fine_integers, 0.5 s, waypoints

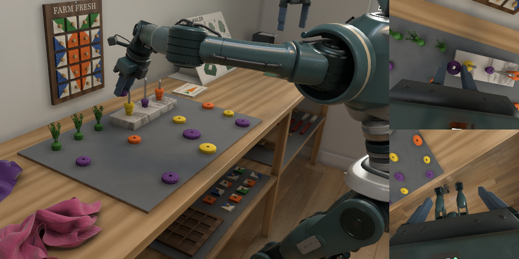R 396 -130 1143, 0 0 -100, 0 -100 0, 110. L 622 392 943, 40 14 -91, 33 -94 0, 32. Base. Camera -383 1031 1366, 66 -63 -42, -67 -74 6
39562,-13004,114327,-31411,3,6,11000,62156,39232,94297,-29560,-4971,-6531,3240,0,0,0

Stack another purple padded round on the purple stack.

39562,-13016,114296,-31407,6,6,11000,66778,28780,99101,-29556,-4977,-6508,0,-8,-8,1
